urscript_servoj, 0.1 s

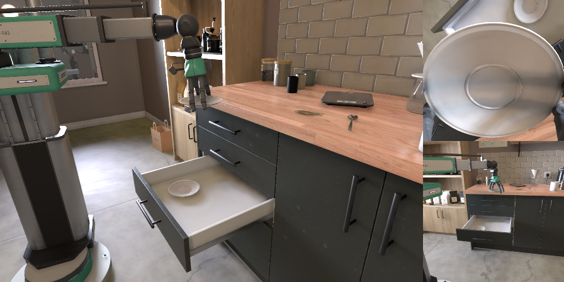R joints -64 105 140 0 -82 -90, 386 680 946, 6 12 -99, -90 44 0, 126, tips 18 -80 143, 18 80 142, -18 78 144, -18 -80 143. Torso joints 860. Camera 1229 396 1149, -87 33 -36, 36 93 -3
servoj([-1.1119, 0.105, 0.140, 0.0015, -1.4337, -1.5714])
rq_move(0)
set_thumb([0.018, -0.080, 0.143])
set_index([0.018, 0.080, 0.142])
set_middle([-0.018, 0.078, 0.144])
set_ring([-0.018, -0.080, 0.143])
set_torso([0.860])

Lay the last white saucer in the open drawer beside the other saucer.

set_thumb([0.018, -0.063, 0.149])
set_index([0.018, 0.054, 0.150])
set_middle([-0.018, 0.055, 0.151])
set_ring([-0.018, -0.053, 0.151])
set_torso([0.847])
